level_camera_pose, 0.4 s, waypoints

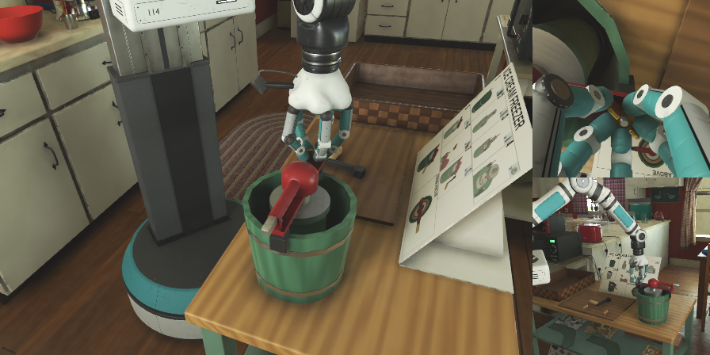R 76 362 598, 0 100 -1, 90 1 43, 20, tips 0 -25 145, 16 -6 146, 11 12 146, -7 10 147, -10 -3 146. Camera 572, -2 57 82, 100 4 0
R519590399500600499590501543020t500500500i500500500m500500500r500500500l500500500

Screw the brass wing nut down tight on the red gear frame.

R518590400500600500592500462005t500507497i487505493m489490492r509487491l515505490
